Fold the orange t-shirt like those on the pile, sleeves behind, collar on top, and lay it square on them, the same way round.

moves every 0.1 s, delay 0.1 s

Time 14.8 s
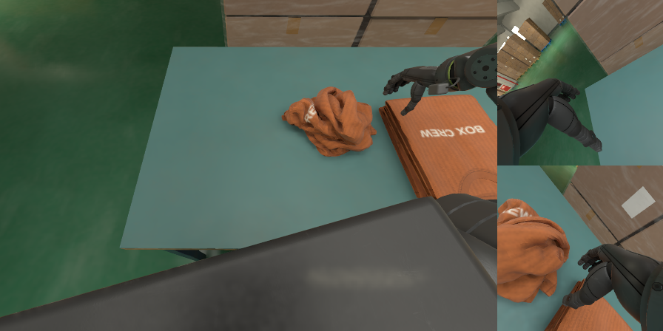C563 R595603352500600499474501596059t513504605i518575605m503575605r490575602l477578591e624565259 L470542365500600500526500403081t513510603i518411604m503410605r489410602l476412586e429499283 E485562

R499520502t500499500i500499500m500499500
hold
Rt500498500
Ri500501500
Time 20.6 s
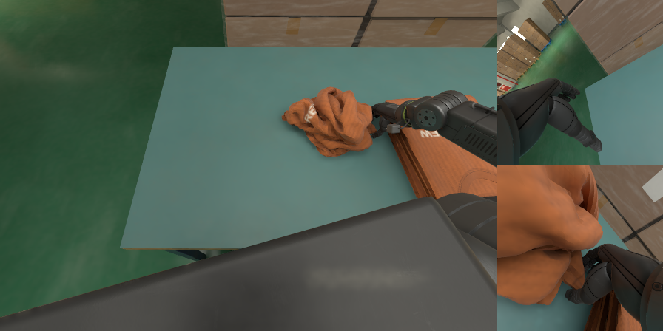C563 R594631354500600501474499597044t513511604i517567605m504568605r490568602l477570592e624565264 L470542366500600500526500403081t513510603i518411604m503410605r489410602l476412586e429499283 E485562

Rt500501500i500499500m500498500r500498500l500498500
Rt500511500i500496500m500498500l500497500
Rt501522497i500490499m500495500r500498500
Rt502530493i500485498m500493499
Rt503530489i500483496m500490498r500493500l500494500
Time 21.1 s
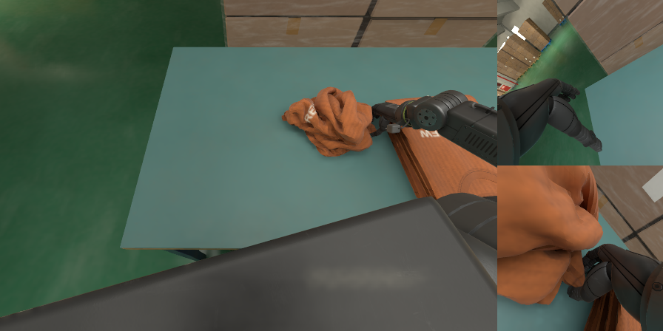C563 R594631354500600500474500597028t513523603i517562605m504565605r490566602l477567592e624565264 L470542366500600500526500403081t513510603i518411604m503410605r489410602l476412586e429499283 E485562

Rt501513496i500490498m500492499r500490500l500491500
Rt500496503i500499501r500490500l500491500
Rt499490504i500501501m500499501r500493500l500493500
R500501498t499491504i500501501r500495500l500495500
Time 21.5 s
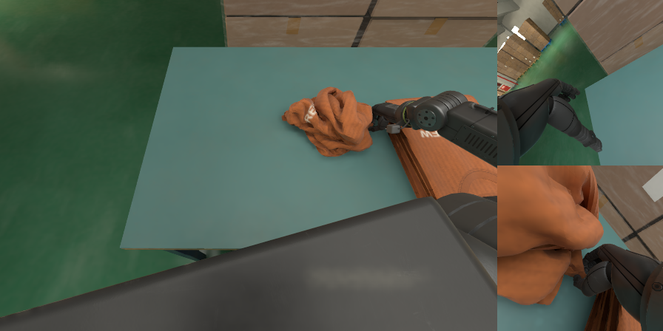C563 R594631354500600500474500597006t514536600i517553604m504557603r490556602l477558592e624565264 L470542365500600500526500403081t513510603i518411604m503410605r489410602l476412586e429499283 E485562

Rt499493503m500500501
Rt500495502i500502501l500498500
Rr500499500
Rt500496501l500499500
Rt500495501i500503501m500501501r500501500l500502500
R500501499t499492501i500505501m500502501r500506500l500506500
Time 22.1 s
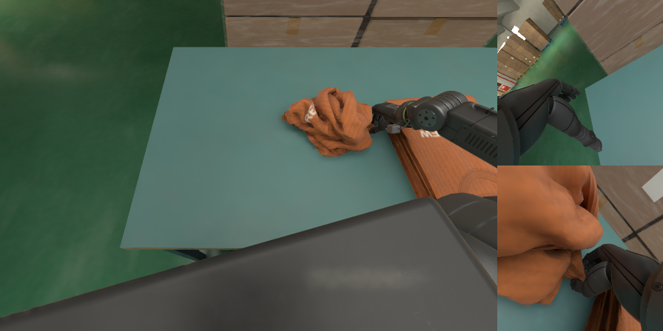C563 R594631354500600501474499597013t513529603i517553604m504556604r490552602l477554592e624565264 L470542366500600500526500403081t513510603i518411604m503410605r489410602l476412586e429499283 E485562

Rt499490501i500506501m500503501r500508500l500508500
Rt499491501i500506501
Rt500492501i500506501m500504501
Rt500498501i500502501m500501501r500497500l500497500
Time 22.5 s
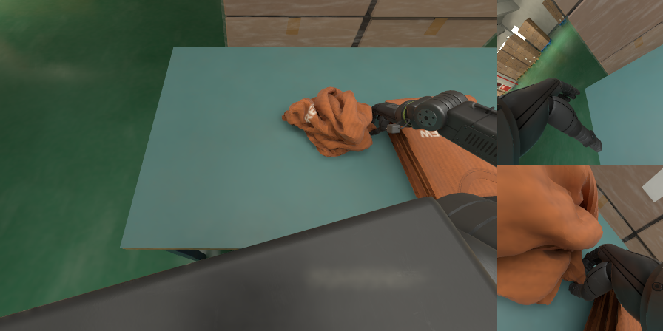C563 R594631354500600500474499597023t512522604i517557605m504558605r490560602l477561592e624565264 L470542366500600500526500403081t513510603i518411604m503410605r489410602l476412586e429499283 E485562

Rt501506500i500498500m500499500r500493500l500493500
R500501498t501514497i500494499m500496499
Rt502520494i500491497m500495498
R499501499t502521493i500490497m500494498r500498500l500498500
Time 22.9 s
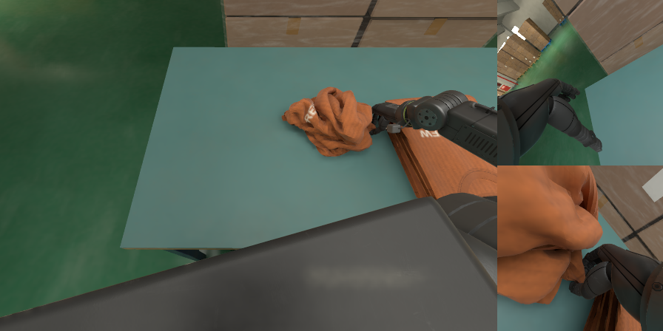C563 R594631354500600500474500597014t513528603i517554605m504556605r490554602l476555592e624565264 L470542366500600500526500403081t513510603i518411604m503410605r489410602l476412586e429499283 E485562

Rt502517493i500490497m500494499r500498500l500498500
Rt501511495r500498500
R499500498t501508497i500493499r500497500l500497500
Rt500504499i499495499m500498500r500497500
